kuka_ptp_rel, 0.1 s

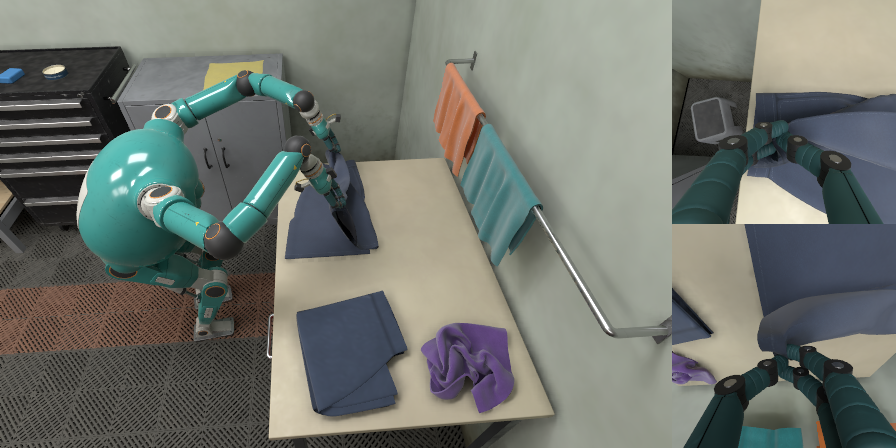R joints 126 90 -66 100 87 -91 -40, 601 -344 995, 46 -8 -88, 19 98 1, 0, tips 0 -4 145, 12 7 148, -12 -1 146. L joints 135 43 -81 73 -96 77 -38, 685 10 923, 45 -9 -89, -18 -98 1, 0, tips 0 0 144, 12 -4 147, -12 -15 144. Torso joints 303. Base. Camera 377 -1134 1802, 18 65 -74, 96 -26 0

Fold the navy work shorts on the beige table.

R: PTP_REL {A1 -1.14, A2 1.05, A3 0.43, A4 2.15, A5 0.14, A6 0.49, A7 1.11}
L: PTP_REL {A1 -0.32, A2 0.77, A3 -0.21, A4 2.16, A5 -0.98, A6 -0.67, A7 1.58}
